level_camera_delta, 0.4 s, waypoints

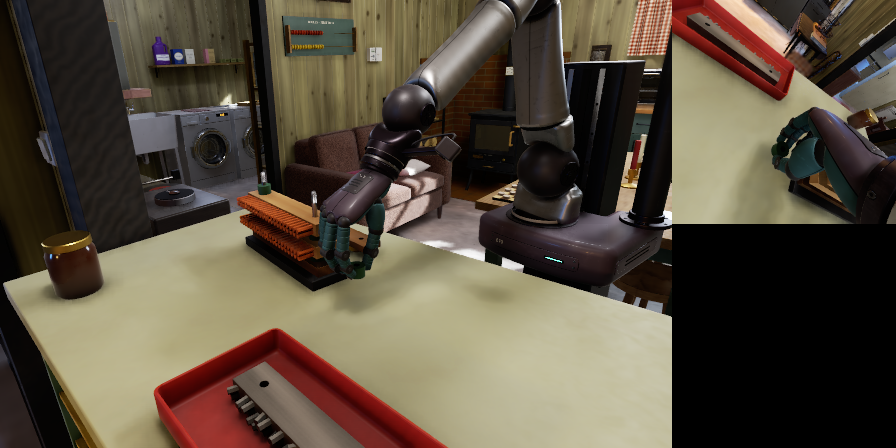R 19 278 560, 0 100 0, -81 0 -59, 18, tips 15 30 124, 21 63 125, 4 63 125, -12 57 122, -28 59 110. Base. Camera 1294, -1 35 94, 100 4 0

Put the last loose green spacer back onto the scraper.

R483396524500498499485t501511497i499494498m500497499r500500500l500500500 B500500500
